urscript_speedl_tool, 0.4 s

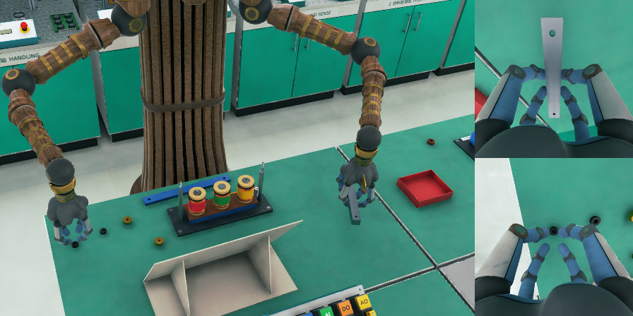R -464 1421 1222, 0 100 0, 92 0 -38, 33, tips 0 -26 179, 27 0 179, 0 27 179, -26 0 179. L 497 1400 1423, 0 100 -1, -74 -1 -68, 39, tips 0 29 178, 30 -2 177, 1 -29 178, -28 1 177. Base. Camera 1478, 4 65 76, 100 -6 0

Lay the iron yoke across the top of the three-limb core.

speedl(in_tool([-0.001, 0.000, 0.001, 0.00, 0.00, 0.00]), a=5) # right
rq_move(212) # right
set_thumb([0.000, 0.000, 0.000]) # right
set_index([0.000, 0.000, 0.000]) # right
set_middle([0.000, 0.000, 0.000]) # right
set_ring([0.000, 0.000, 0.000]) # right
speedl(in_tool([-0.076, 0.211, -0.074, 0.01, 0.00, 0.52]), a=5) # left
rq_move(224) # left
set_thumb([0.000, 0.000, 0.000]) # left
set_index([0.000, 0.003, 0.000]) # left
set_middle([0.000, 0.000, 0.000]) # left
set_ring([0.000, -0.003, 0.002]) # left
set_base([0.000, 0.000, 0.000])
